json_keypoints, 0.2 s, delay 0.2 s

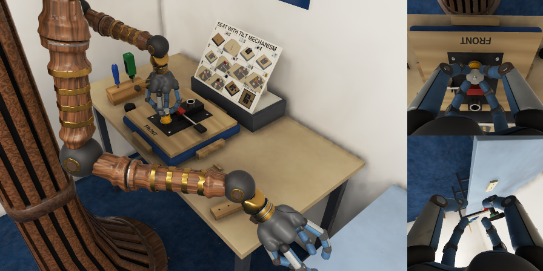R 367 -771 942, 35 -65 -67, 58 -41 70, 53, tips 0 -37 179, 36 0 179, 0 36 179, -37 0 179. L 450 65 935, -1 0 -100, -72 70 0, 36, tips 0 27 179, 27 0 179, 0 -29 179, -29 -1 179. Base. Camera -158 -1012 1772, 47 62 -62, 79 -61 -2
{"right": {"points": [324.3, -693.2, 1022.7, 345.4, -756.3, 916.3, 387.7, -786.7, 968.1], "thumb": [0.0, -36.6, 178.8], "index": [36.2, 0.2, 178.8], "middle": [0.3, 36.5, 178.9], "ring": [-36.8, -0.3, 179.1]}, "left": {"points": [451.1, 65.5, 1055.4, 430.3, 84.6, 935.4, 470.6, 45.4, 935.4], "thumb": [0.0, 27.2, 179.1], "index": [27.3, -0.1, 178.9], "middle": [-0.1, -28.6, 179.0], "ring": [-28.6, -0.6, 178.9]}, "base": [0.0, 0.0, 0.000]}

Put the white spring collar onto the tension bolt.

{"right": {"points": [324.4, -693.2, 1022.6, 345.3, -756.3, 916.2, 387.9, -786.8, 968.1], "thumb": [0.0, -35.8, 178.8], "index": [36.8, 0.2, 178.8], "middle": [0.3, 36.3, 178.8], "ring": [-36.9, -0.3, 179.0]}, "left": {"points": [452.1, 65.9, 1045.7, 435.9, 79.0, 925.8, 465.5, 50.3, 925.7], "thumb": [0.0, 21.9, 176.0], "index": [19.1, 0.0, 175.1], "middle": [-0.8, -20.3, 175.1], "ring": [-20.5, -0.9, 175.7]}, "base": [0.1, 0.2, 0.000]}
